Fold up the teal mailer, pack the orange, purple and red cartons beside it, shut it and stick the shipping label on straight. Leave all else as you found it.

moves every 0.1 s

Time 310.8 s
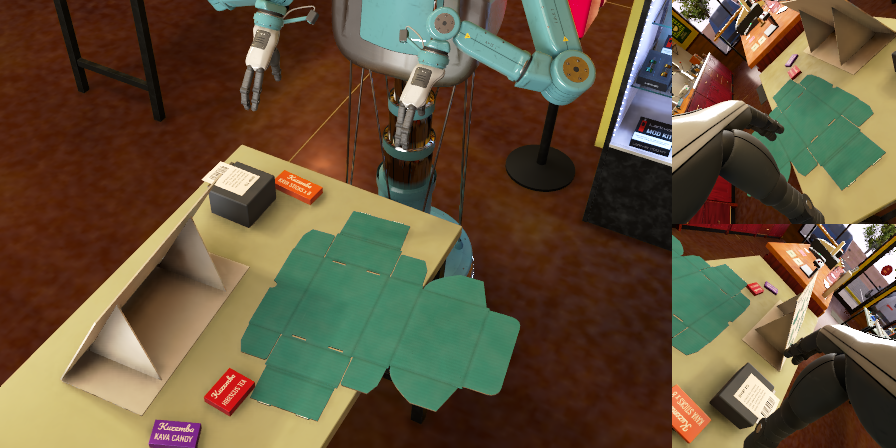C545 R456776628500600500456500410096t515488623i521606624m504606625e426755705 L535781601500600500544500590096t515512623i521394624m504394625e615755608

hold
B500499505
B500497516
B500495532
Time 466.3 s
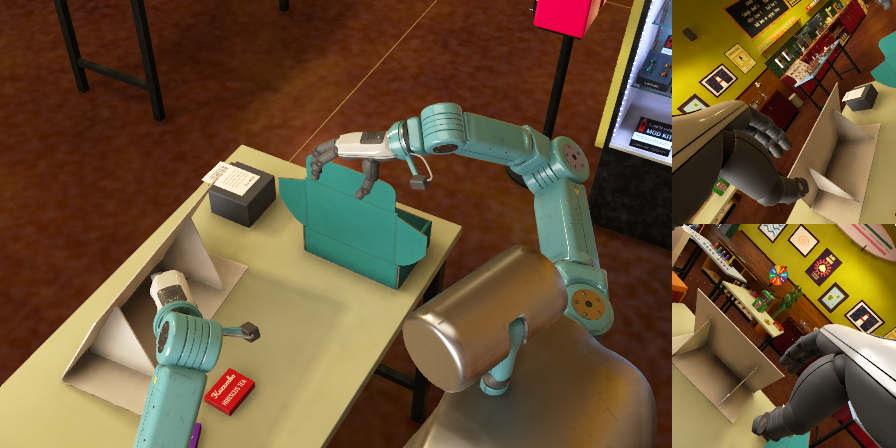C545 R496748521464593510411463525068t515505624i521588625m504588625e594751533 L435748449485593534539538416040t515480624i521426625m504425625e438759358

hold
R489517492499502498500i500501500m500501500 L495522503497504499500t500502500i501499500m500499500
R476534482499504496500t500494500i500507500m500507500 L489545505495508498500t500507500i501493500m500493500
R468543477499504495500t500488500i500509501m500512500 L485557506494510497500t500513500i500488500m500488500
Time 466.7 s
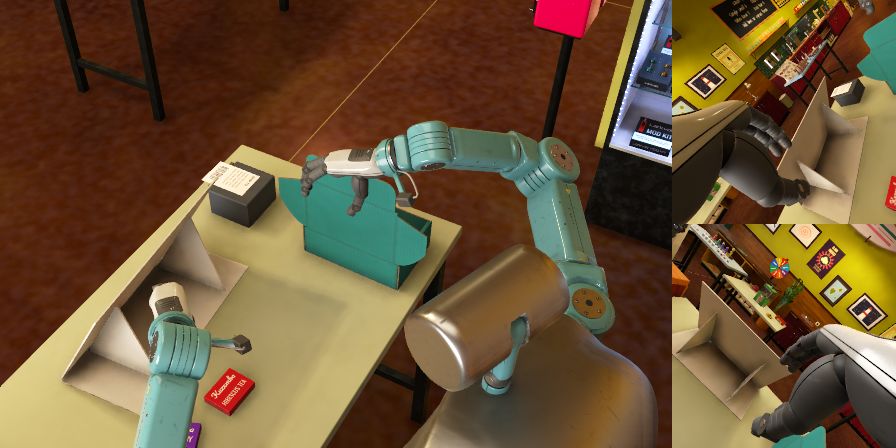C545 R490757517468594510410466528076t515502625i521592625m504592625e589752533 L432760450489595531533533411047t515484624i521422625m504422625e438764356

R469542477498504495500t500488500i500512500m500513500 L487556506493510497500t500516500i500484500m500484500
R471541477498504495500 L489554506493510498500t500518500i500484500m500483500
R471541477498505495500e463505494 L489554506493510499500i500488500m500488500
R470541477498505495500t500499500 L488555506494510499500
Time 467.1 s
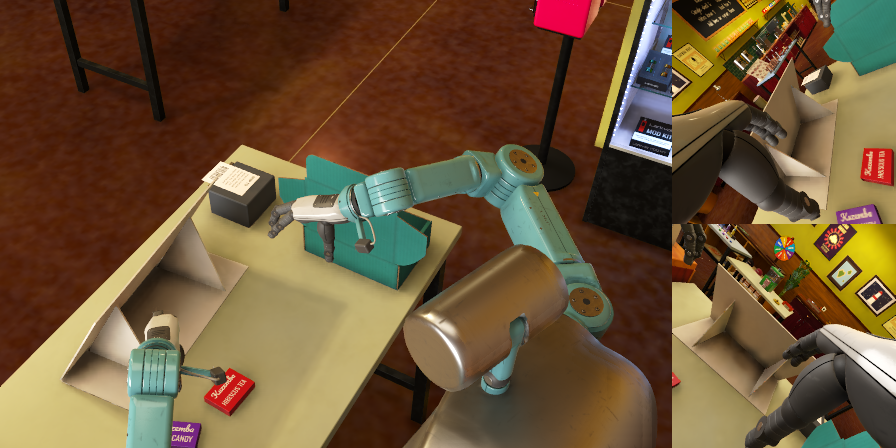C545 R478775507476597509410474535096t515492624i521602625m504603625e574755532 L427783452495597522520522405085t515503624i521403625m504403625e438773354

R470541477498504495500 L489555506494509499500
R471542478498504495500 L489555506493509499500e502517505
R471542478498504495500 L489555505493510499500e501514508
R471542478498504495500 L490555505493510499500
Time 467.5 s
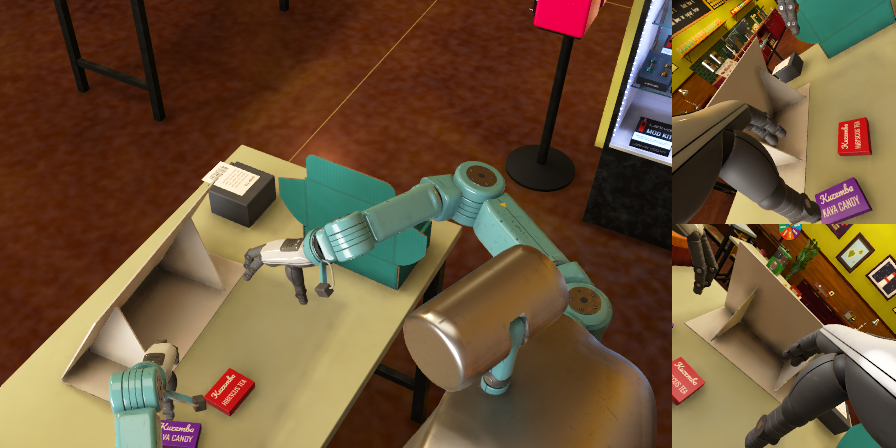C545 R466793497484598507411483541096t515491624i521602625m504603625e557760526 L423807454499599513506513401087t515505624i521402625m504402625e439781357

R471543478498505495500 L491555505493510500500
R472543479498505496500 L492555505493509501500
R472543479497504496500e468517476 L493554504493509501500
R473544479497504496500 L496544503495508501500
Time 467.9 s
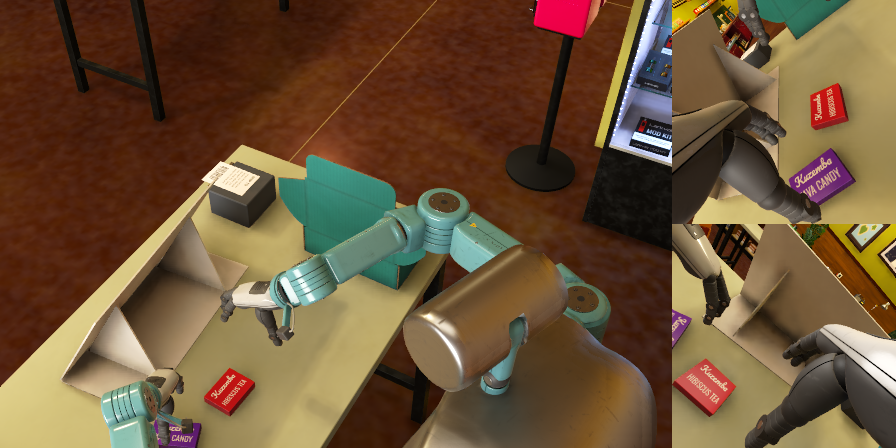C545 R454811488492600504413491548096t515491624i521602625m504603625e542768517 L420830456500600502493502400087t515505624i521402625m504402625e440788364

R474545480498504496500 L498532501496506501500
R475546481498504496500 L500517500
R477545483497504496500 L500505500
R484539488497504497500
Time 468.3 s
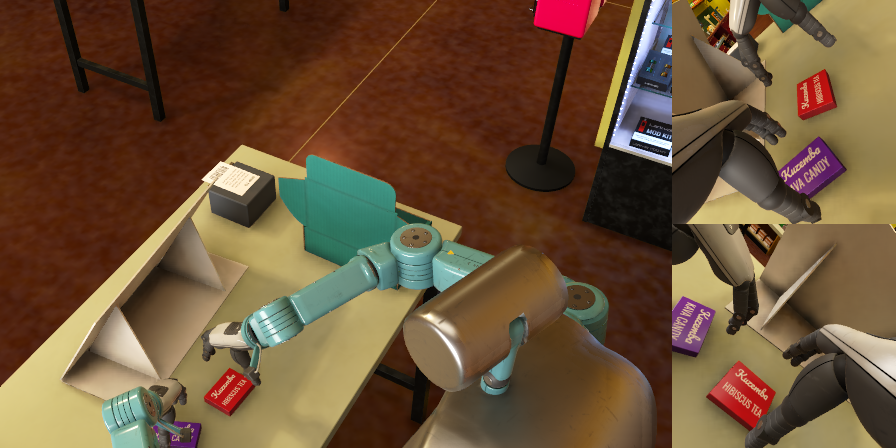C545 R444830480499600501415499553096t515491624i521602625m504603625e531778504 L420836456500600500489500401087t515505624i521402625m504402625e441791366

R491529494498503498500e491511484
R496516498
hold
hold
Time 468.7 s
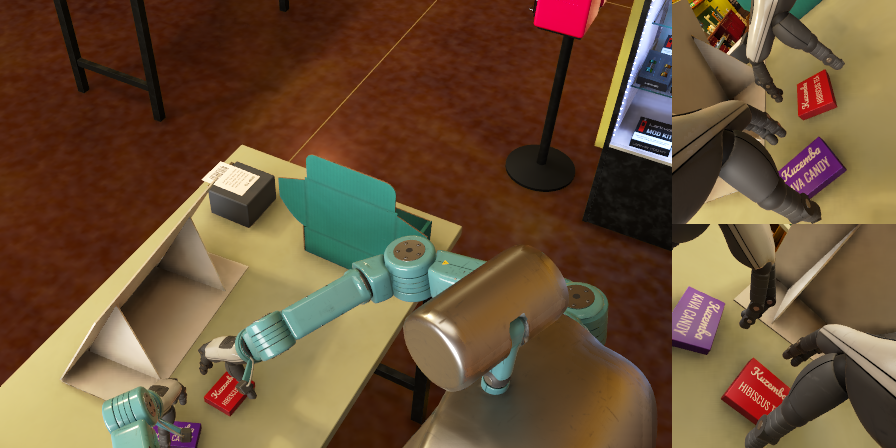C545 R443836479500600500416500555096t515491624i521602625m504603625e529781500 L420836456500600500489500401087t515505624i521402625m504402625e441791366

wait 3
R500499501
hold
R500499500
hold
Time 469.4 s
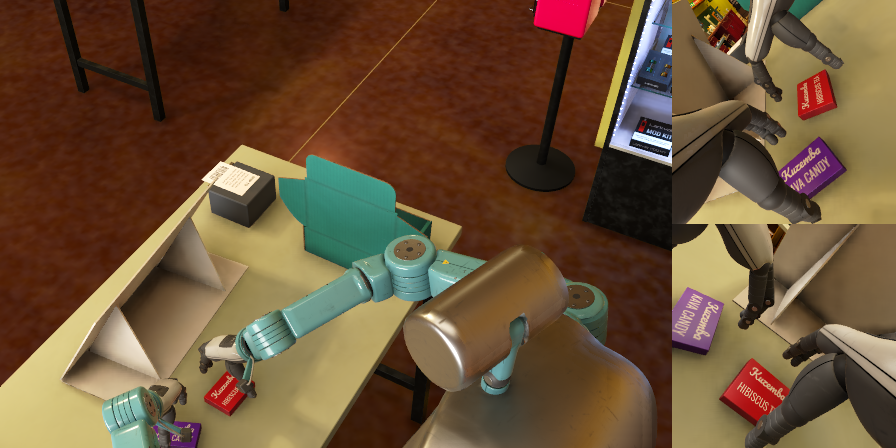C545 R443836479500600500416500555096t515491624i521602625m504603625e529781500 L420836456500600500489500401087t515505624i521402625m504402625e441791366

hold
R500507499t500503500i500496500m500498500 L500508500t500497500i500503500m500503500
R499515499t500505500i500494500m500495500 L501515500t500494500i500505500m500505500
R499519499 L501518500500499500500i500505500m500505500
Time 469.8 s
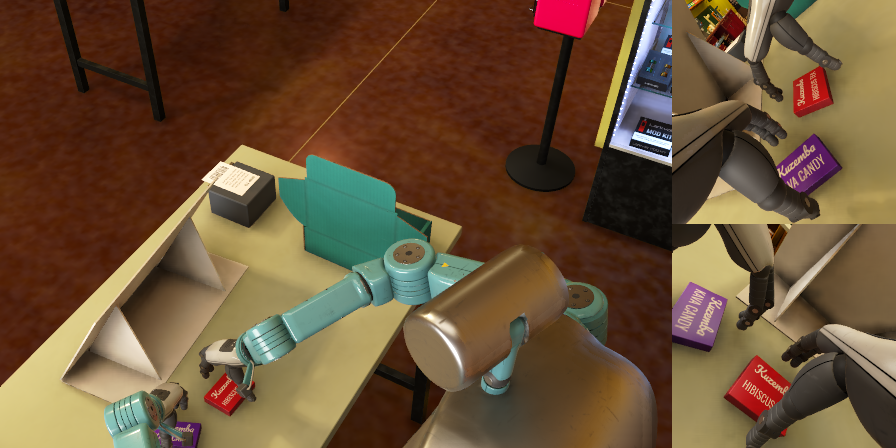C545 R443840479500600500417500555090t515494624i521597625m504600625e529782499 L420840456500600500489500401079t515500624i521406625m504406625e442792366

R499517499i500495500m500495500 L501516500t500495500i500505500m500505500
R500511498i500495500m500495500 L501511500t500495500i500505500m500505500
R500504499501500500500i500495500m500495500 Lt500495500i500505500m500505500
Rt500494499i500495500m500495500 Lt500495500i500505500m500505500
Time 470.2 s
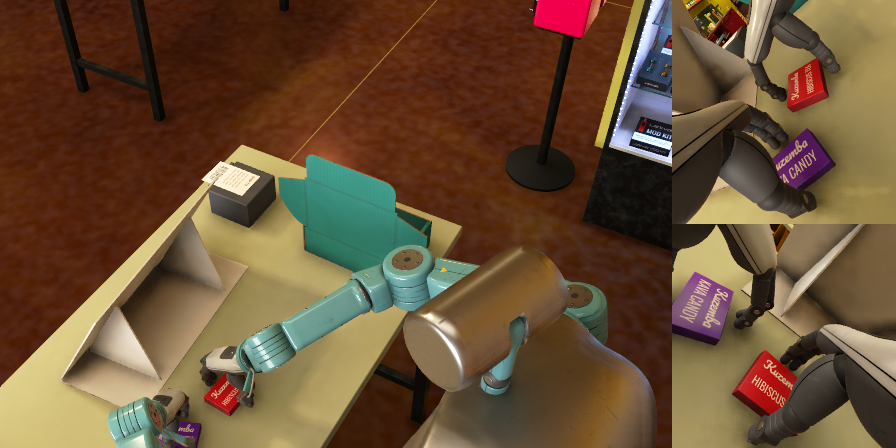C545 R443844479500600500416500555081t515497624i521591625m504594625e529785498 L420844456499600500490500401068t515495624i521412625m504412625e442794366

Ri500495500m500495500 Lt500495500i500505500m500505500
Ri500495500m500495500 Lt500495500i500505500m500505500
Ri500495500m500495500 Lt500495500i500505500m500505500
Ri500495500m500495500 Lt500495500i500505500m500505500
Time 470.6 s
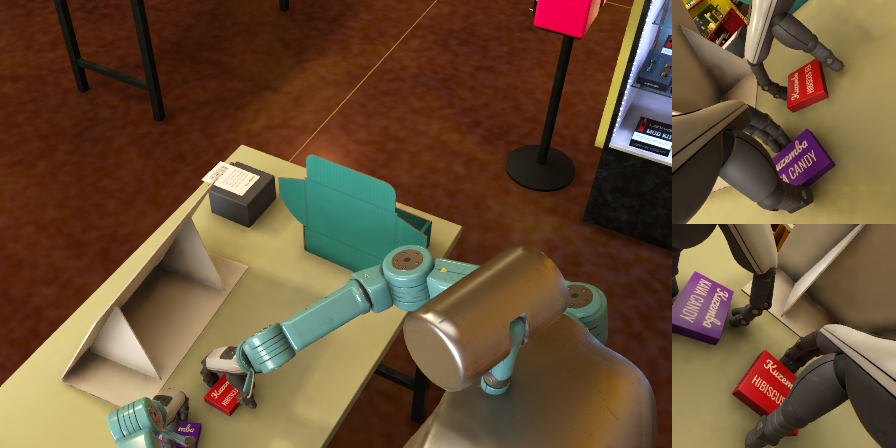C545 R443844479500600500416500555080t515492624i521585625m504588625e529785498 L420844456500600500490500401056t515489624i521418625m504418625e442794366

Ri500495500m500495500 Lt500496500i500505500m500505500
Ri500495500m500495500 Lt500496500i500505500m500505500
Ri500495500m500495500 Lt500496500i500505500m500505500
Ri500495500m500495500 Lt500501500i500501500m500505500
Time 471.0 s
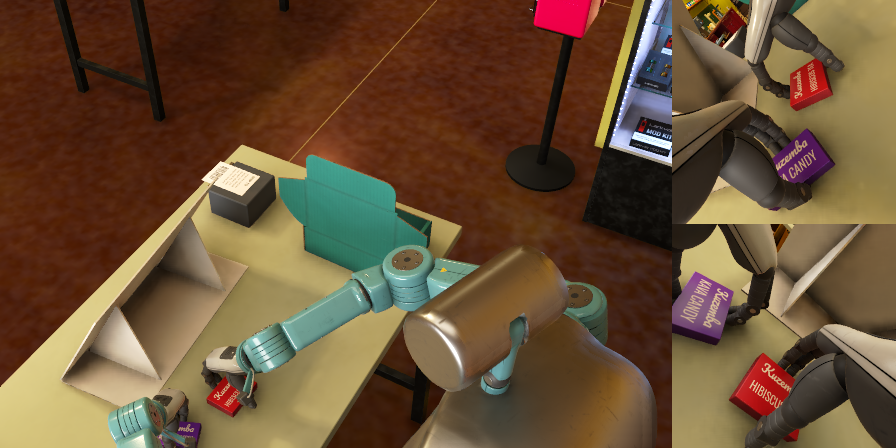C545 R443844479500600500416500555074t515492624i521579625m504581625e529785498 L420844456499600500490500401049t515487624i521423625m504423626e442794366

Ri500495500m500495500 Lt500497500i500501500m500501500
Ri500495500m500495500 Lt500492499i500503499m500501499
Ri500495500m500495500 Lt500487499i500506499m500501499
Ri500495500m500495500 Lt500489499m500502499
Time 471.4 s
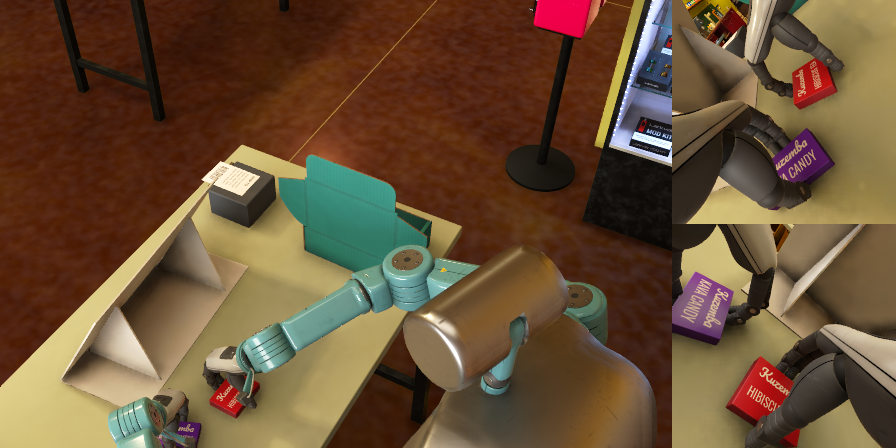C545 R443844479500600500416500555067t515492624i521573625m505575625e529785498 L420844456499600500490500401047t515485624i521423625m504422625e442794366

Ri500495500m500495500 Lt500489499i500508499m500505499
Ri500495500m500495500 Lt501490499
Ri500495500m500495500
Ri500495500m500495500
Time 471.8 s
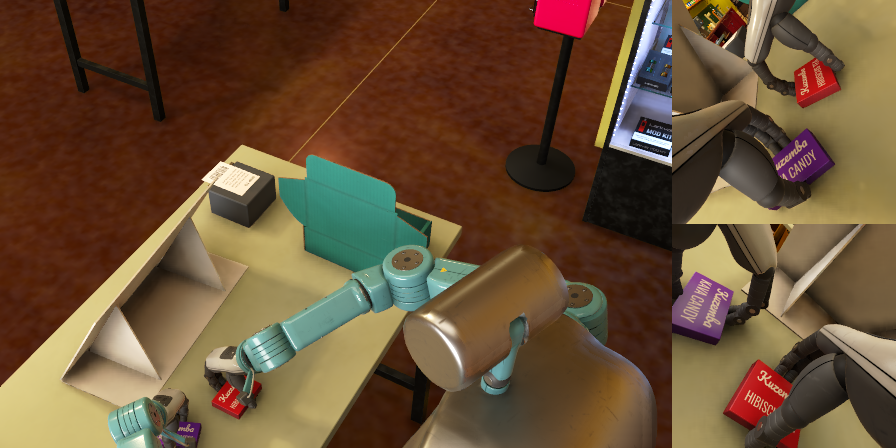C545 R443844479500600500416500555062t515491624i521568626m505569626e529785498 L420844456500600500490500401046t515485624i521424625m504423625e442794366

Ri500500499m500495500
Rt500502501i500499500m500499500
Rt500507502i500497499
Rt500512503i500494499m500498499
R501496501500499500500t500513502i500493498m500497498 L501496500500499500500
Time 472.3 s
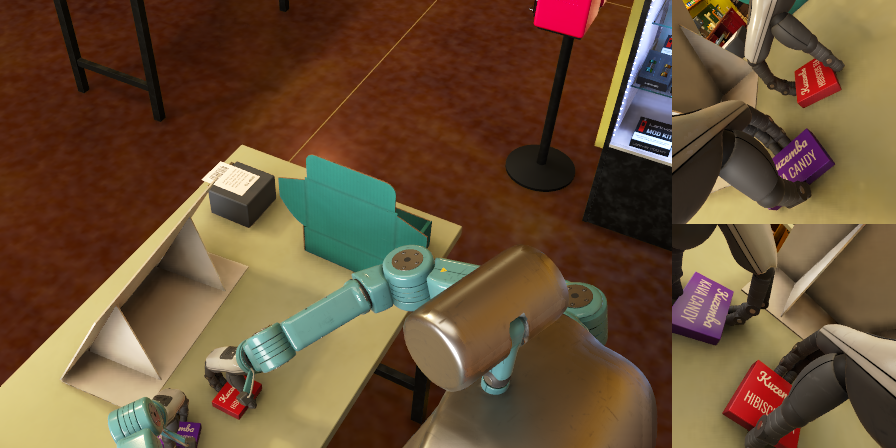C545 R443844479500600500416500555060t515492624i521567625m505568626e529785498 L420844456499600500490500401046t515485624i521424625m504423625e442794366

R505478504501497501500t500512502m500496498 L503477501502497499500
R510458507502496503500t500510502i499492498e510478523 L506456502504495499500
R515448511502495504500e515472529 L510445503505493500500e494480488
R519448514502494504500 L513446504505493500500e494480490
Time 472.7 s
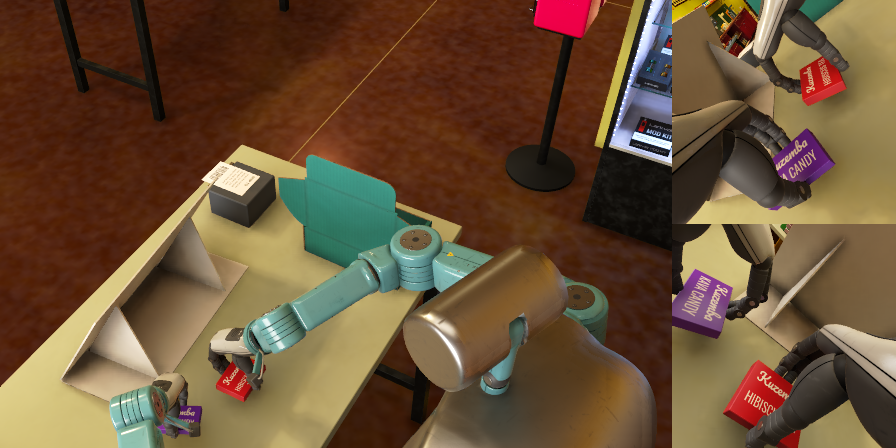C545 R446829481496600503414495550059t515493624i521566625m505568625e533778506 L423829457500600505497505400046t515485624i521424625m504423625e440789363

R522450516502494503500 L514447505505493500500
R523452516502494503500 L516447506505493500500
R524452518502495504500 L517447505505493500500
R525453518502495504500e529477523 L517447506505493500500
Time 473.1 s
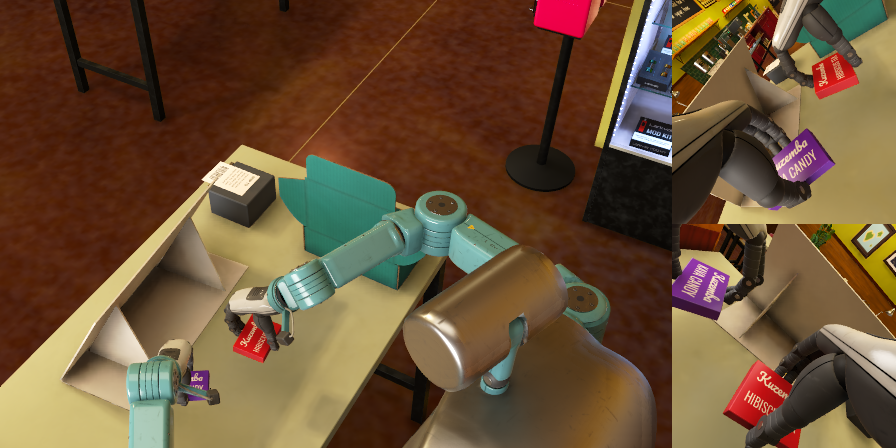C545 R456808489490599505410489543059t515493624i521566625m504568625e543768518 L429806459499599512507512401046t515485624i521424625m504423625e439782361

R526454519502494503500e531477521 L518448507505493500500
R526454519501494503500e532479519 L519448507505493500500
R527455520501495504500e534481517 L519449507505493501500
R527455520501495504500 L520448507505493501500
